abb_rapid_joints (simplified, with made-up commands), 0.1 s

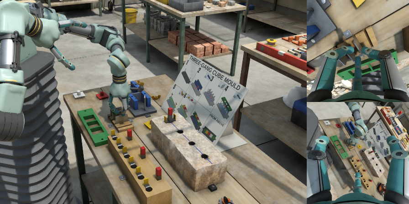R joints 69 35 -20 136 -114 110 -107, 359 -69 466, 19 79 -58, 97 -23 2, 142, tips 0 -82 147, 71 41 147, -71 41 147. L joints 61 42 -79 111 -148 108 -17, 437 193 72, 1 0 -100, 65 -76 0, 22, tips 0 19 146, 17 -10 147, -16 -9 146. Torso joints 455. Base. Camera 881 -1011 831, -21 85 -49, 97 24 0
T_ROB_R: MoveAbsJ [69.1,35.1,-19.5,136.4,-113.6,109.7,-107.2], v10, fine, tool0;
T_ROB_R: g_MoveTo 142.1;
T_ROB_R: Set_thumb [0.0,-81.8,146.7];
T_ROB_R: Set_index [70.7,40.8,146.7];
T_ROB_R: Set_middle [-70.7,40.8,146.7];
T_ROB_L: MoveAbsJ [61.5,41.8,-79.5,111.0,-147.8,108.1,-16.6], v10, fine, tool0;
T_ROB_L: g_MoveTo 21.9;
T_ROB_L: Set_thumb [0.0,18.6,146.4];
T_ROB_L: Set_index [16.7,-9.9,146.7];
T_ROB_L: Set_middle [-16.4,-9.2,146.4];
Set_torso [455.3];
Set_base [0.0,0.0,0.0];

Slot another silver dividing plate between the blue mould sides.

T_ROB_L: MoveAbsJ [59.9,41.6,-79.4,109.6,-147.9,106.2,-16.8], v100, fine, tool0;
T_ROB_L: g_MoveTo 22.2;
T_ROB_L: Set_thumb [0.0,18.7,146.4];
T_ROB_L: Set_index [16.1,-9.4,146.7];
T_ROB_L: Set_middle [-16.9,-9.3,146.4];
